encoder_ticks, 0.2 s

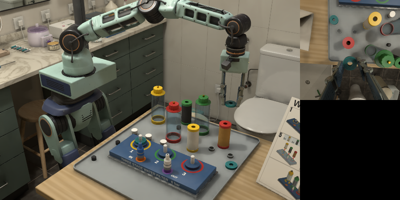R joints -29 64 -48 44 42 84 68, 686 151 177, 0 0 -100, -94 -34 -1, 40. Torso joints 435. Base. Camera 1167 -946 794, -55 70 -47, 79 61 -2
1714,2775,1500,2554,2531,3001,2819,40,435,0,0,2048

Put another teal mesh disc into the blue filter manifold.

1707,2723,1493,2647,2513,2980,2765,36,435,0,0,2048
